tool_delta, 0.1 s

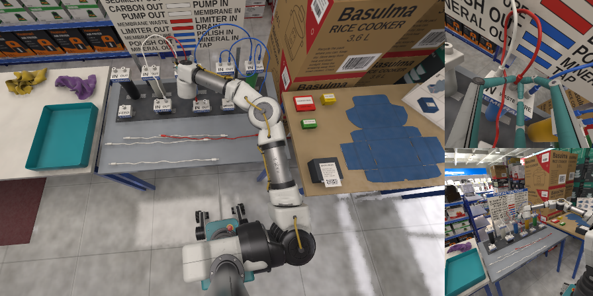R -183 738 764, -13 41 90, 99 1 14, 5, tips 0 -13 198, 5 6 196, -2 6 196. Base. Camera 1740, 0 93 36, 100 0 0

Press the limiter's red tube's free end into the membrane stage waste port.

R482502508500499500550t500536484i463471474m534476476 B500500500
